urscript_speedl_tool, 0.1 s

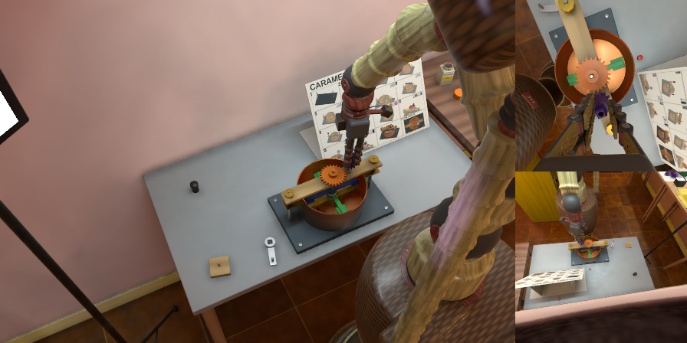R 188 1043 842, 1 100 -1, -12 1 99, 23. Camera 2067, -5 79 61, 100 7 0

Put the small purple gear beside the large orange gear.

speedl(in_tool([-0.006, 0.002, 0.023, 0.00, 0.00, 0.00]), a=5)
rq_move(222)
